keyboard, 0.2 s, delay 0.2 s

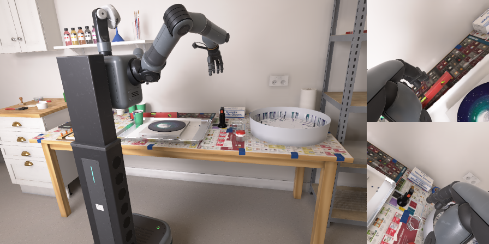R 163 154 1339, 0 100 0, 39 0 92, 96, tips 17 -13 122, 29 106 123, 6 107 125, -18 107 121. L -244 230 1668, 0 100 0, -39 0 -92, 96, tips 17 13 122, 29 -106 123, 6 -107 125, -18 -107 121. Base. Camera 603, -2 31 95, 100 6 0

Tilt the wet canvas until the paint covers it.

R> a4 f5 w19 i4 q3 j1
